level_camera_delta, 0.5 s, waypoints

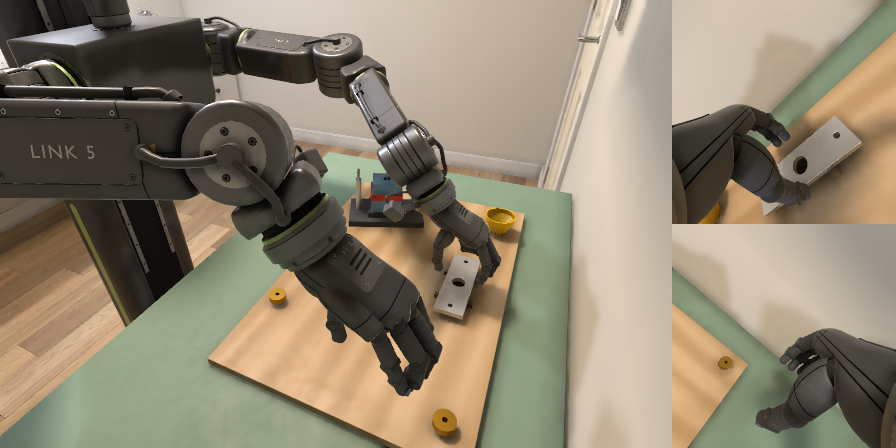R 24 290 232, 0 100 1, 90 1 -44, 58, tips 13 4 104, 18 74 105, 4 74 105, -10 75 102, -23 75 92. L 179 428 484, 3 100 1, -89 2 45, 53, tips 13 -7 105, 20 -72 105, 6 -72 105, -9 -34 56, -18 -33 50. Base. Camera 1261, -2 57 82, 100 4 0

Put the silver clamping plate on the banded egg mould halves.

R500500500t500500500i500500500m500500500r500500500l500502500 L501522500500499500501t500500500i501500500m500500500r500500500l500500500 B500500500
